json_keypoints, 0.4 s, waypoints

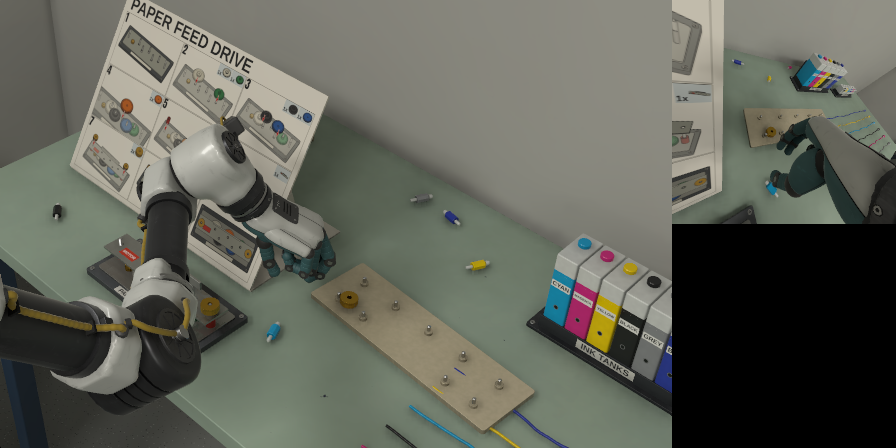R 402 -616 92, 7 0 -100, -27 -96 -2, 31, tips 15 24 124, 24 69 125, 6 70 125, -10 40 66, -21 40 59. Base. Camera -628 -332 1042, 74 -24 -63, -28 -96 5
{"arm": {"points": [393.4, -616.2, 212.1, 408.7, -591.6, 92.9, 395.1, -640.6, 91.9], "thumb": [14.7, 23.8, 124.4], "index": [23.9, 69.4, 125.0], "middle": [6.2, 70.0, 125.0], "ring": [-9.8, 40.5, 66.1], "little": [-21.5, 39.5, 59.3]}, "base": [0.0, 0.0, 0.000]}

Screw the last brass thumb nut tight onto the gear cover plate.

{"arm": {"points": [400.0, -694.2, 200.6, 396.0, -671.7, 80.1, 407.0, -721.6, 81.3], "thumb": [15.0, 24.5, 124.4], "index": [23.9, 69.2, 124.8], "middle": [6.1, 70.0, 125.0], "ring": [-9.9, 40.5, 66.2], "little": [-21.2, 39.5, 59.0]}, "base": [0.1, 0.1, 0.000]}
